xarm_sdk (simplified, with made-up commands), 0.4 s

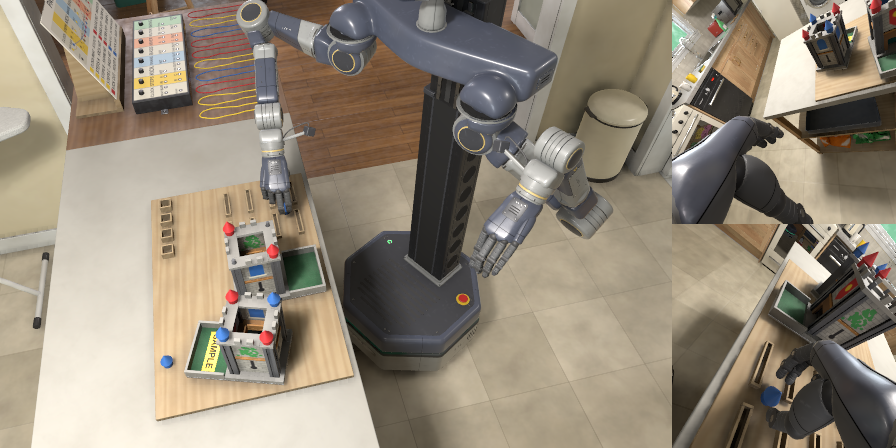R 386 -162 54, 0 0 -100, 60 80 0, 38, tips 15 20 125, 24 73 125, 6 74 125, -10 40 66, -21 39 60. L 275 411 279, 0 0 -100, -100 0 0, 96, tips 15 12 123, 21 -106 124, 4 -106 125, -13 -107 122, -28 -104 102. Base. Camera 970 745 1219, -41 -49 -77, -74 67 -3
right.set_servo_cartesian([386.3, -161.7, 54.4, -179.8, -0.2, 143.0])
right.set_gripper_position(337)
right.move_thumb(15.1, 20.3, 124.5)
right.move_index(23.8, 73.1, 125.2)
right.move_middle(6.2, 73.5, 125.3)
right.move_ring(-9.6, 40.0, 66.4)
right.move_little(-21.1, 39.4, 60.0)
left.set_servo_cartesian([274.9, 410.7, 279.3, 179.9, -0.1, -90.0])
left.set_gripper_position(850)
left.move_thumb(15.0, 12.0, 123.1)
left.move_index(21.1, -105.7, 124.2)
left.move_middle(4.0, -106.2, 125.3)
left.move_ring(-12.5, -106.9, 121.5)
left.move_little(-28.2, -104.4, 102.2)
base.move(0.0, 0.0, 0.0)

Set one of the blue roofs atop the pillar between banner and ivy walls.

right.set_servo_cartesian([386.7, -161.6, 28.8, -179.8, -0.1, 143.0])
right.set_gripper_position(336)
right.move_thumb(15.4, 20.6, 124.5)
right.move_index(23.9, 73.8, 125.2)
right.move_middle(6.0, 74.1, 125.4)
right.move_ring(-9.7, 40.0, 66.7)
right.move_little(-20.9, 39.4, 60.2)
left.set_servo_cartesian([275.0, 410.6, 279.3, 179.9, -0.1, -90.0])
base.move(0.0, -0.1, 0.0)
